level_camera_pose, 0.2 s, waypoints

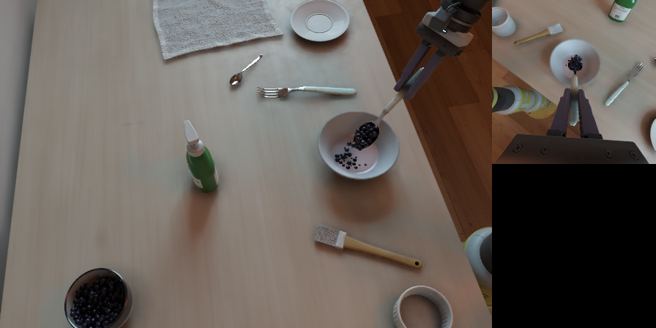R 253 689 527, -40 86 -32, -63 -1 78, 14. Camera 828, -7 88 48, 100 7 0
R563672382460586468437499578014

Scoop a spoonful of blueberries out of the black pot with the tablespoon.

R561669380471593476436500577000
